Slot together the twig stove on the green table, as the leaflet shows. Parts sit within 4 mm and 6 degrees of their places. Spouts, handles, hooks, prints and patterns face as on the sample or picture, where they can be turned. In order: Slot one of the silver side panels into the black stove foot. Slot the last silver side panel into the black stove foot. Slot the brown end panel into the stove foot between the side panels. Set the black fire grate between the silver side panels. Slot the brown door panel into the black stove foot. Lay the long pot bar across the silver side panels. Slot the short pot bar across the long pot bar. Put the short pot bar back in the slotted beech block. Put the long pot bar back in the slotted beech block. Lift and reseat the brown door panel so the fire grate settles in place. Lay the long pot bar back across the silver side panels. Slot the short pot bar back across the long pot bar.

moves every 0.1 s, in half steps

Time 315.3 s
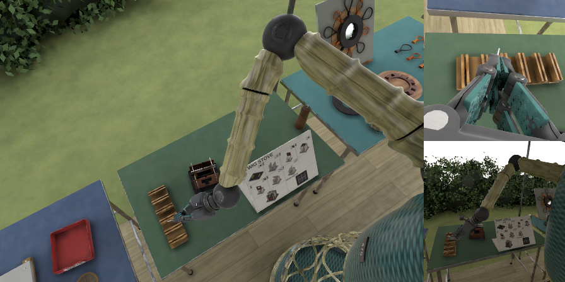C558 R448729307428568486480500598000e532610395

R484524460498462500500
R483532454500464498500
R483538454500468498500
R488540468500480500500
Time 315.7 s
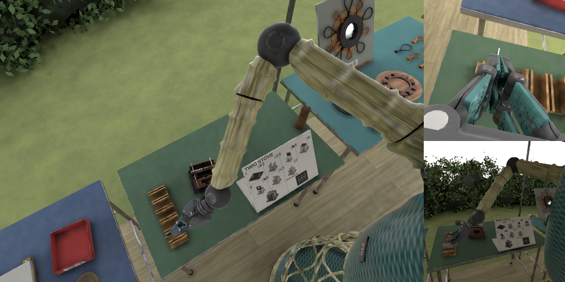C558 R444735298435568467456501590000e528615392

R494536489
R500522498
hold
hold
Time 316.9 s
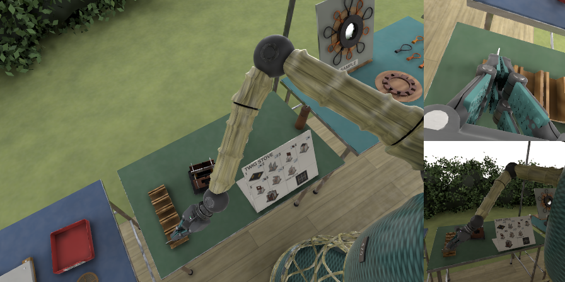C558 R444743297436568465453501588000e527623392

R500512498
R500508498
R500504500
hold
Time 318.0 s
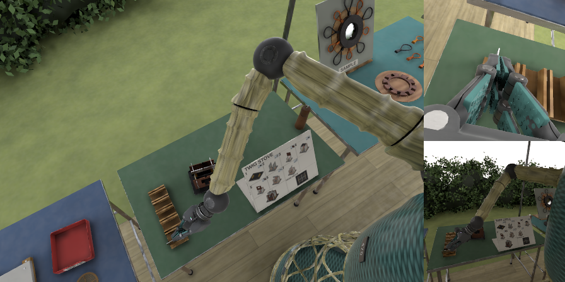C558 R444745297436568465453501588007e527624393

hold
hold
hold
hold
R500472498500500500532
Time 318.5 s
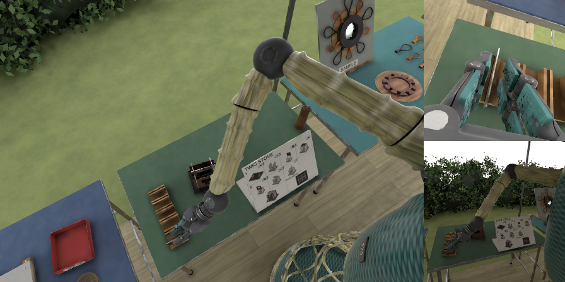C558 R444745297436568465453501588020e527625393

R503444504
R511430528500502500500
R523432557500504500500
R531442578498506500500
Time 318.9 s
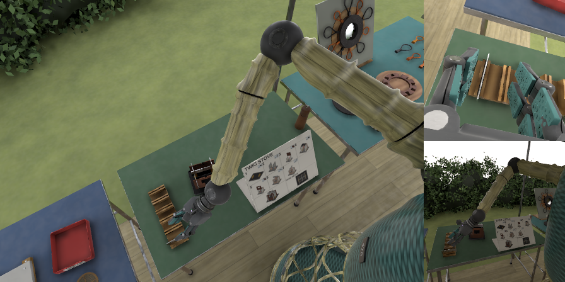C558 R446732303435568466454500589052e533612397

R535456587498508500500e571456552
R536464591500510500500e572462549
R536468593500510500500e576468549
R536472595500510500500e583472551
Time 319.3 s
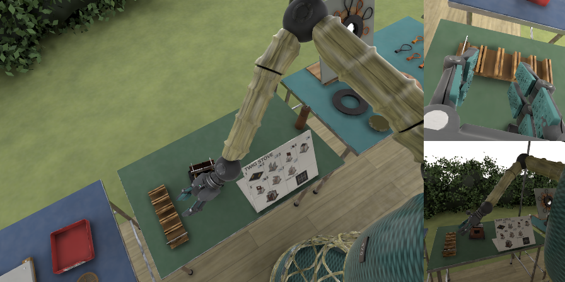C558 R454723322432567470460501592052e549604408

R537474597500508500500e582474544
R538474595500508500500e583474539
R536472593502510500500e584474537
R536472593502510500500e586476535
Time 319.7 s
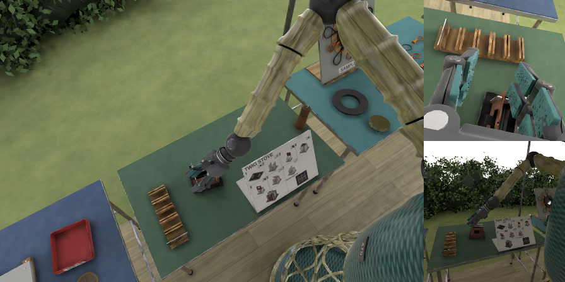C558 R462718342430567475467501594052e568599418

R536474591500508500500e582474527
R531480576500506500500
R521484555
R510490529
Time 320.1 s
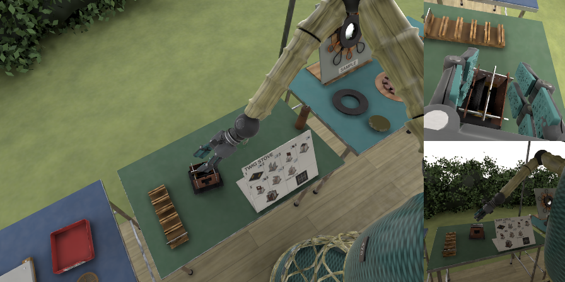C558 R468713359429567478471501596052e583595423

hold
hold
hold
R493528497500500500466
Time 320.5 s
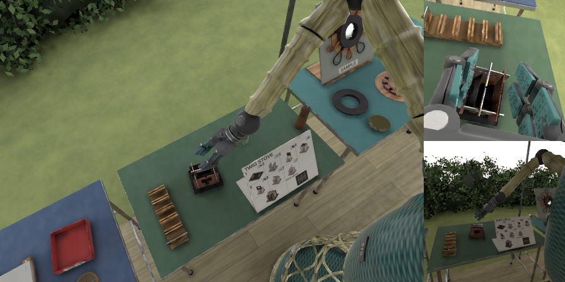C558 R468713360429567478471501596052e584594423

R487554494
R485562495
R489552496
R493536495
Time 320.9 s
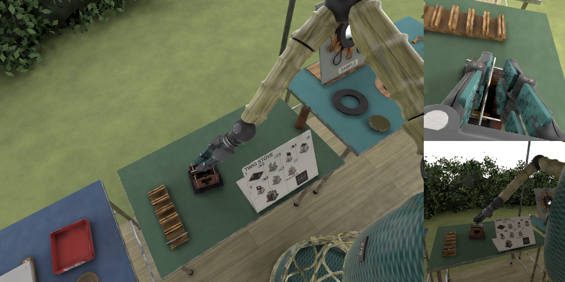C558 R466724359429567478471501596018e579605425

R495524495
R495512497
R498506500
R500500500
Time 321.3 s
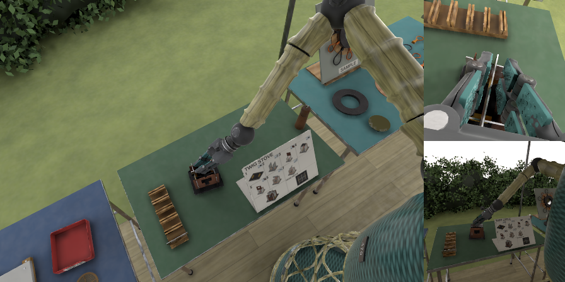C558 R465728359429567478471501596018e578609425

R502498500500502500482
hold
R500500500500500500500
hold
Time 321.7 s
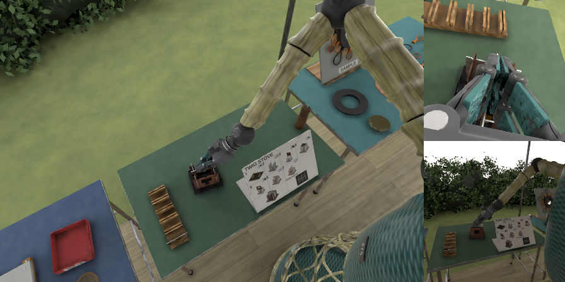C558 R465727359429567478471501596001e578609425

hold
hold
R500488498
R498472498
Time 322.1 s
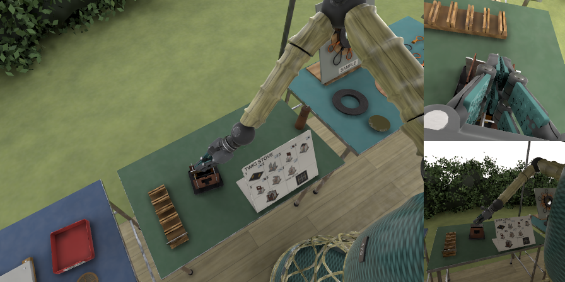C558 R465726359429567478471501596001e578609425

R497454494
R493446483500498500500
R475454456500496500500e461448469
R458472429500492500500e431462458
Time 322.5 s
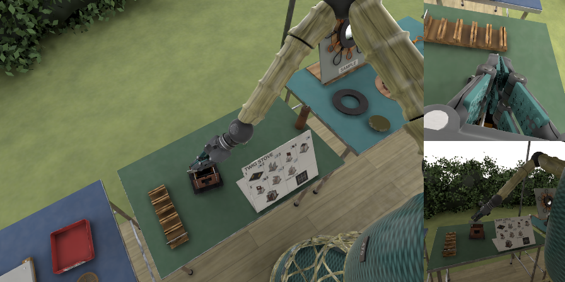C558 R462716352429567476469501595001e576599421

R449498412502490500500e417492459
R450516410500490500500e413516460
R453530411500492500500e416532463
R451536414500492500500e418542463
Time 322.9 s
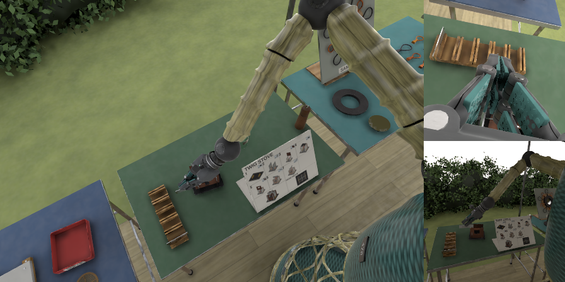C558 R451721334432568472463501593001e557600412

R453540413500490500500e419546458
R453540413500490502500e422544456
R453542415500490502500e426548455
R454544417500492500500e428550451
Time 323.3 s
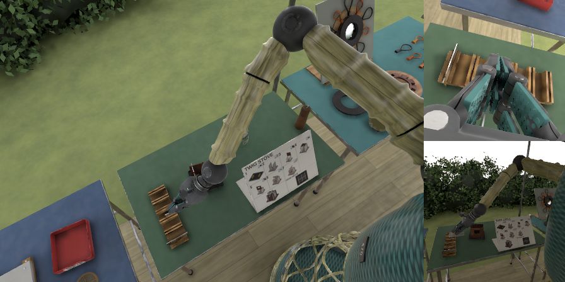C558 R440729315434567467456500590001e540609402

R457548425498494500500e437552455
R465550435498494500500e445550457
R480544461500496502500e467546476
R493536487
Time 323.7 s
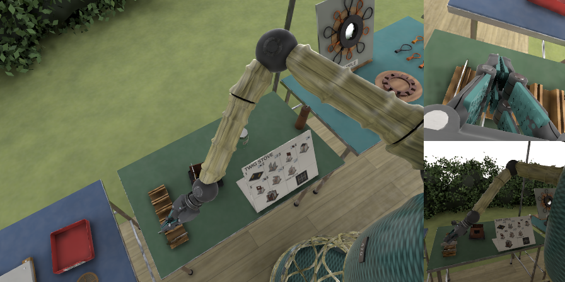C558 R434739304435567465453500588001e528618393

R500520500
hold
hold
hold
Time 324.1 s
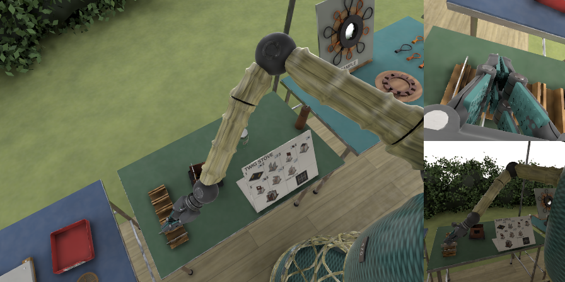C558 R434741304434567465453500588001e528622394

R500502502
R500506502500500498500
R500510502
R502512500
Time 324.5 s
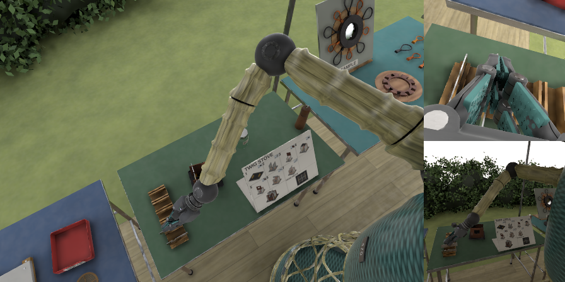C558 R434742304435567465453501588001e528622393

R502512500
R500510500
R500510500
R500510500
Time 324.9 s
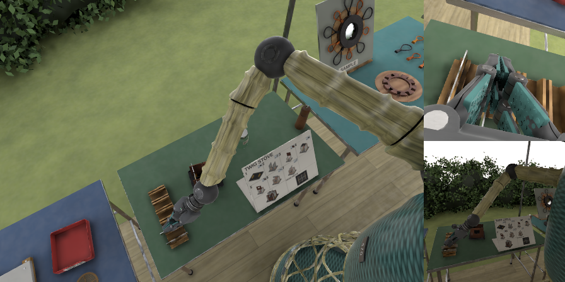C558 R434745304435567465453501588001e528625394

R500508500
hold
R500500500500500500500
hold
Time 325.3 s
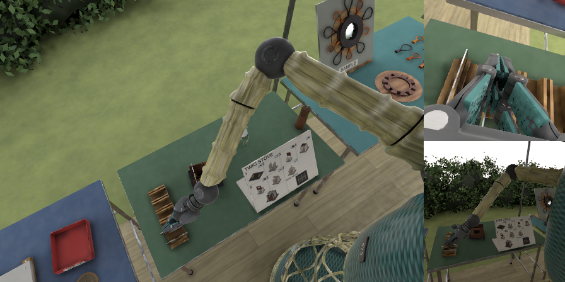C558 R434745304435567465453501588001e528626394

hold
hold
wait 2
R500500500500500500514
hold
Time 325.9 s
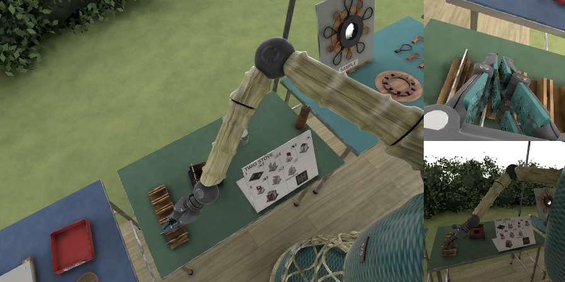C558 R434745304435567465453501588016e528626394

hold
hold
hold
hold
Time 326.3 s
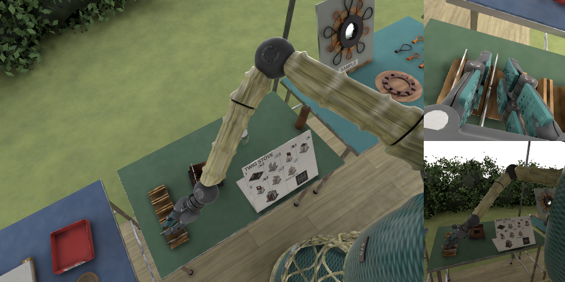C558 R434745304435567465453501588020e528626394

hold
hold
hold
R502468500500500500516
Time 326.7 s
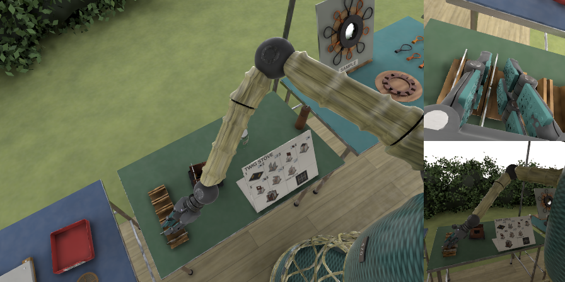C558 R434745304435567465453501588020e528626394

R505438503
R519420523502504498500
R537422546502506498500
R549432566501508496500
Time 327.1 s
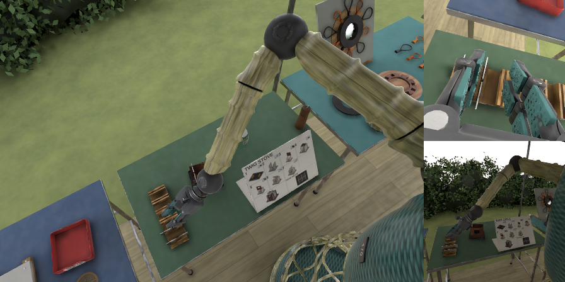C558 R440729311434568467456501590036e534610397

R557446577501510496500
R562456580503510495500e567430532
R564464581503510495500
R567472583503510493500
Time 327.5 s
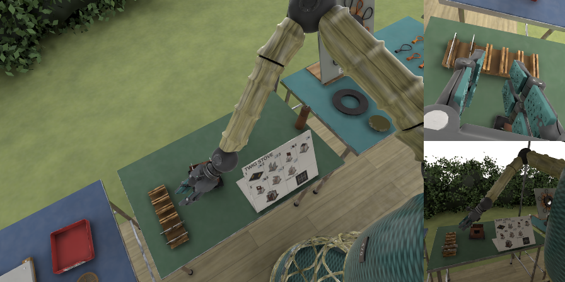C558 R453719328434570473463500593036e549596405

R567482587503510493500
R568494589503510495500
R567506585501510496500
R556514571501508496500e561496531
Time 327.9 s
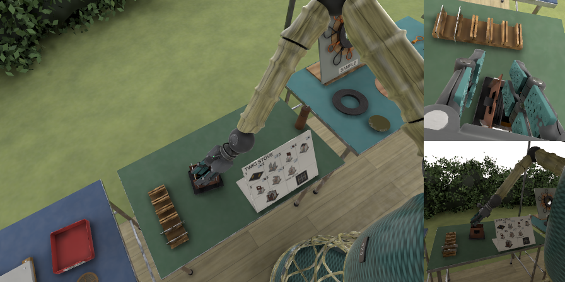C558 R467718346435573479470501595036e566591414

R541516553e543498520
R521512526e520498508
Re504500501
hold
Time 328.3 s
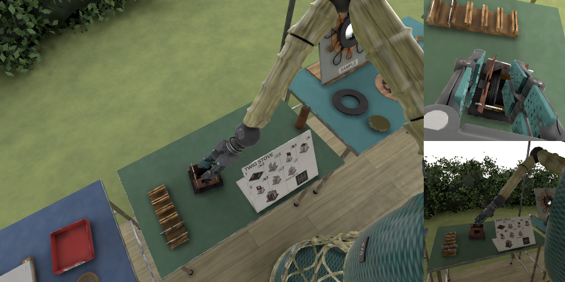C558 R471720352435573480470500596036e572591417

hold
R493524497500502500479
R487546496
R485552495
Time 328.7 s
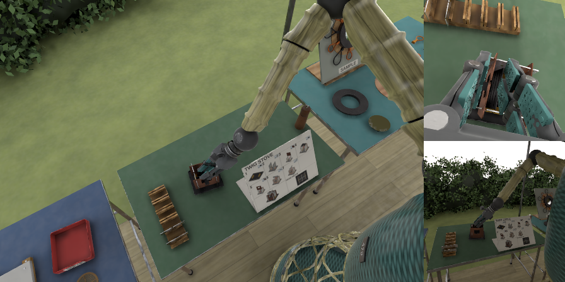C558 R470727351435573480471501596014e570596418

R487542496
R491530496
R495522497
R498512498
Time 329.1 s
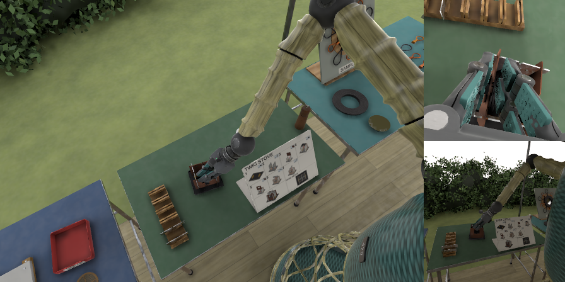C558 R468733351435573480471500596015e567604419

hold
hold
R500500498500500500485
hold
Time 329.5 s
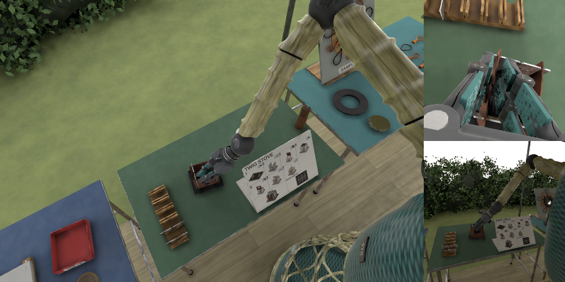C558 R468733350435573480471500596009e567604419

R500500500
hold
hold
hold
hold
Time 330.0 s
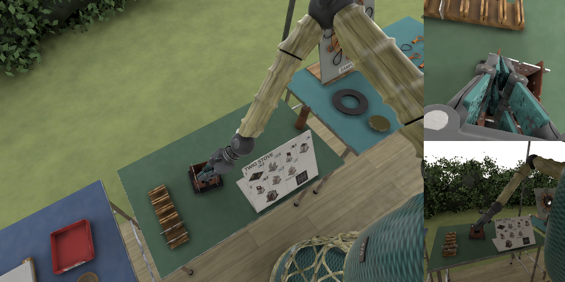C558 R468733351435573480471501596001e567604419

R500496498
R500492498
R500490500
R500488500
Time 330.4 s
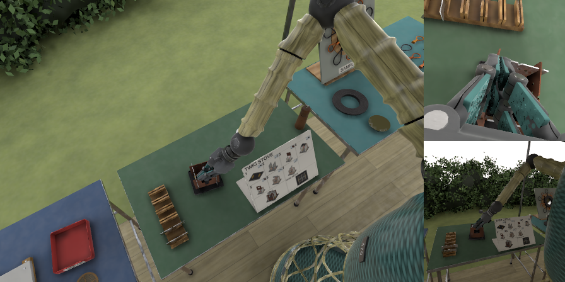C558 R468732351435573480471501596001e567603419

R500488500
R500490500
R500490500
R500488500
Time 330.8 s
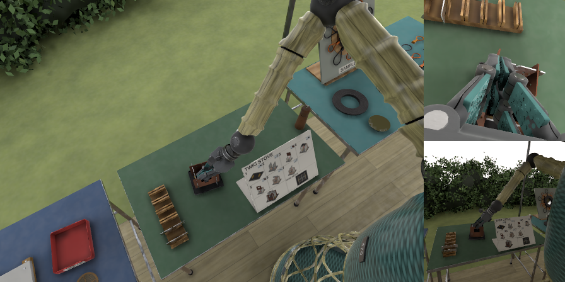C558 R467730351435573480471501596001e567602418

R500488500
R500490498
R500492498
R502490500
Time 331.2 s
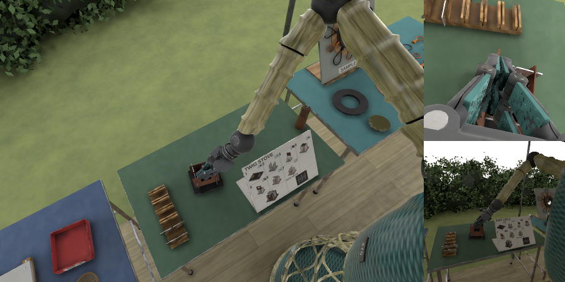C558 R467728351435573480471501596001e567600418

R500500500
hold
hold
hold
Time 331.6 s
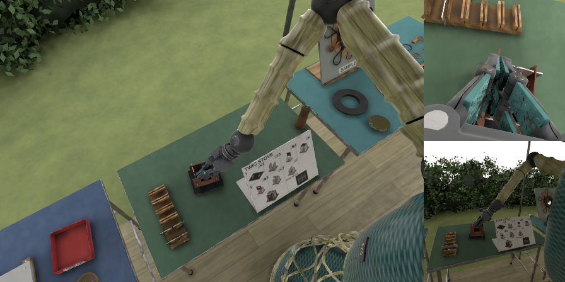C558 R467729351435573480471501596001e567600418

hold
hold
R502498500
R502496500
R502494500
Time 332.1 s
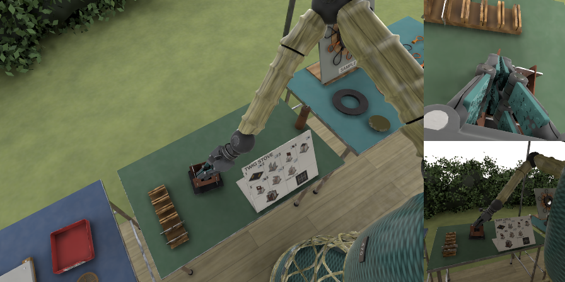C558 R468729351435573480471501596001e568600418

R500492498
R500490498
R500490498
R502492500
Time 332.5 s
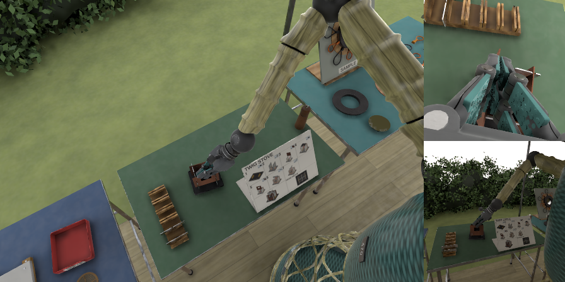C558 R467727351435573480471501596001e568598418

R502492500
R500492498
R500492498
hold
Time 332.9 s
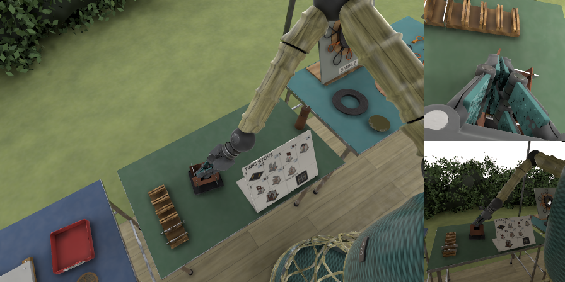C558 R468726351435573480471500596001e568597417

R500496500
hold
hold
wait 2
R502502498
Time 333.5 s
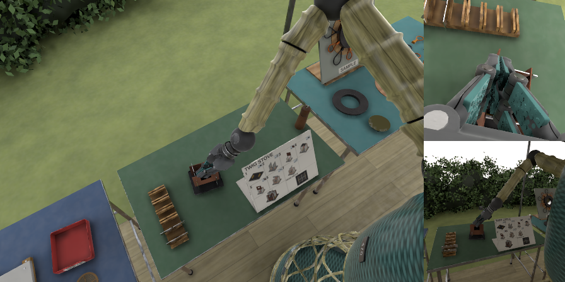C558 R468725351435573480471500596001e568597417

R502506498
R500508498
R500506500
R502506500
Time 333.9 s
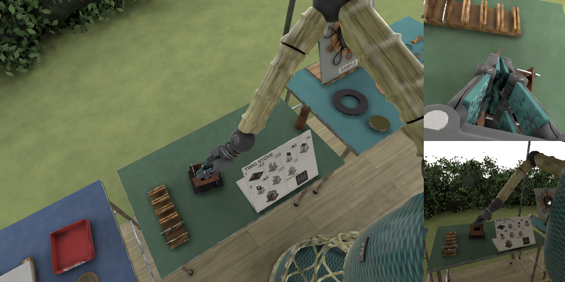C558 R468727350435573480471500596001e568598418

R502506500
hold
hold
hold
R500500498
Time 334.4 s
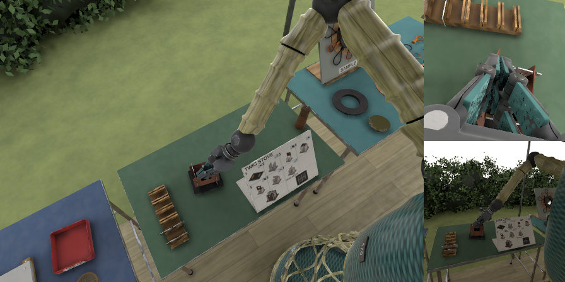C558 R468728351435573480471500596001e568599418

R500504498
R500508498
R500510500
R502510500
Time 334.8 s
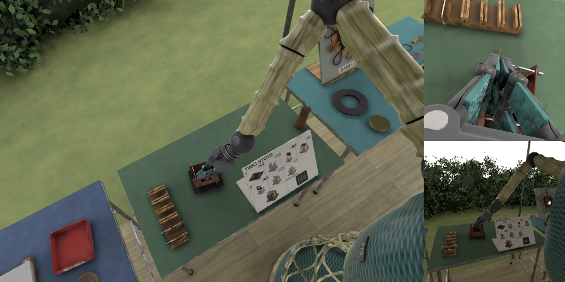C558 R468729350435573480471500596001e567601418

R502510500
R500510500
R500510498
R500510498
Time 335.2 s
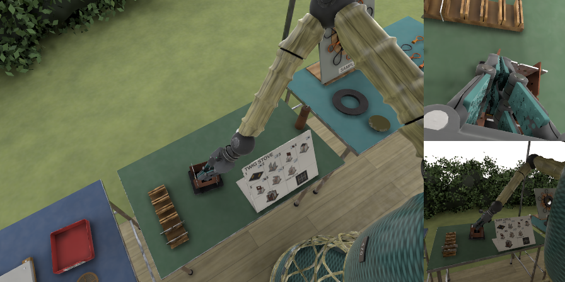C558 R468732351435573480471501596001e567604419

hold
R500502500
hold
hold
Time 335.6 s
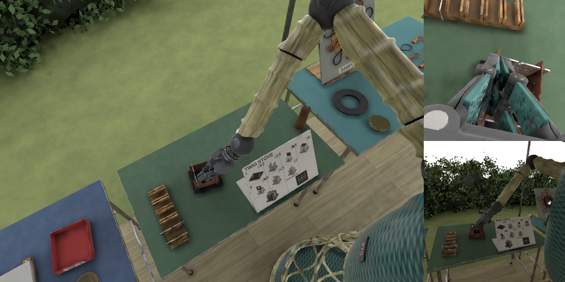C558 R468733351435573480471501596001e567605419

R502500498500500500516
hold
hold
hold
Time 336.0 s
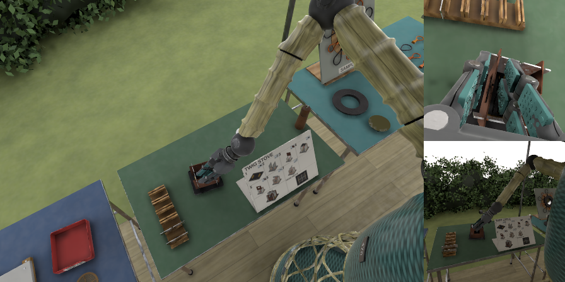C558 R468733350435573480471501596022e567605419

hold
hold
R500472500
R497446496500500500522
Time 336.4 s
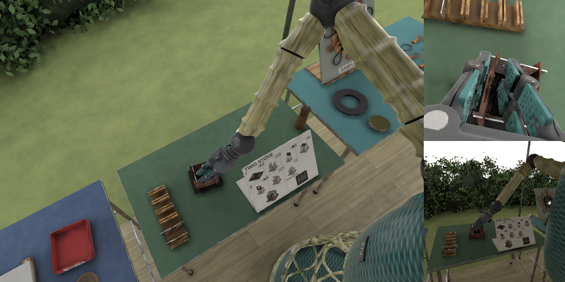C558 R468729351435573480471501596022e567603419

R486434480500498500500
R474444458500496500500
R458472439500492502500e448474461
R447502425499490504500
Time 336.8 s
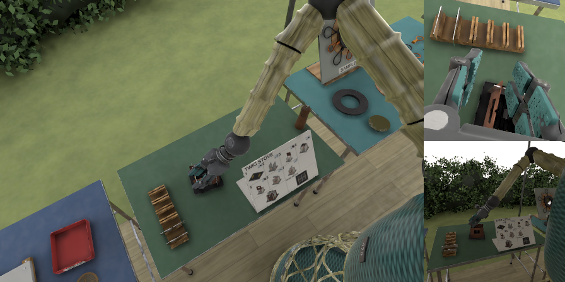C558 R461721341435572477467500594044e562593413

R444522419499488504500
R446526421499488506500
R448528420499488506500
R447532423497488507500
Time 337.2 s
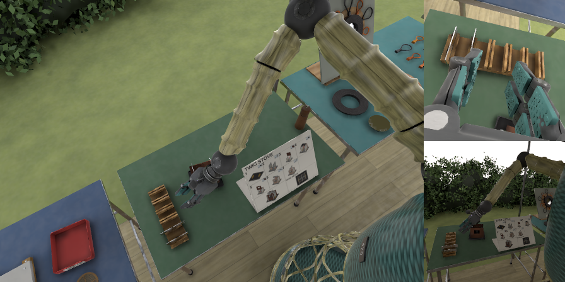C558 R450726323435570471459500591044e547602406

R447532423497488505500
R449532426497490505500e440550463
R457524437499494504500
R471518453498496502500
